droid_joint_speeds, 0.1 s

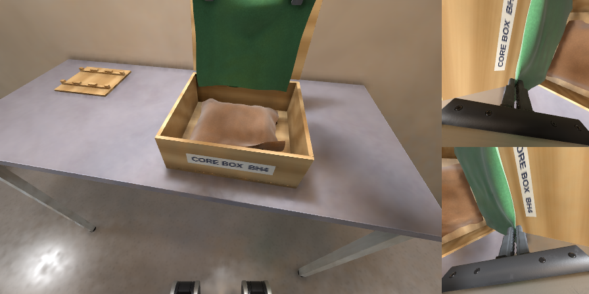R joints 110 28 -79 81 70 -95 -31, 589 -157 325, 61 -11 -79, 77 -14 62, 6. L joints 115 11 -90 61 84 -77 -48, 623 24 326, 60 -11 -79, -78 15 -61, 6. Torso joints 377. Base. Head 0 49. Camera 118 0 398, 66 0 -75, 0 -100 0

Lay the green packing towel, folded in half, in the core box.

[-0.19, 0.09, -0.05, 0.22, -0.09, 0.09, 0.15, 0.93, -0.06, 0.13, -0.26, 0.34, 0.00, 0.25, 0.25, 0.93, 0.001, 0.000, 0.000, 0.00, 0.00, 0.00]
